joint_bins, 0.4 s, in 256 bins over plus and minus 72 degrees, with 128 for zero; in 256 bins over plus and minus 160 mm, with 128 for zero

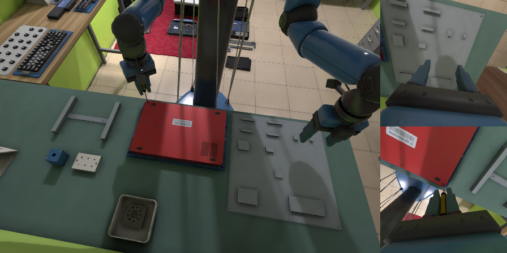R joints -1 -14 117 0 -103 145, 346 -210 99, 0 0 -100, 60 -80 0, 18. L joints 17 9 98 0 -108 -17, 472 337 136, 0 1 -100, 0 100 1, 63. Torso joints 788. Base. Camera 789 14 633, -51 -7 -86, -16 99 2

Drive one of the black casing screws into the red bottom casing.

128 128 128 128 128 161 1 128 128 128 128 128 128 171 128 128 128 128
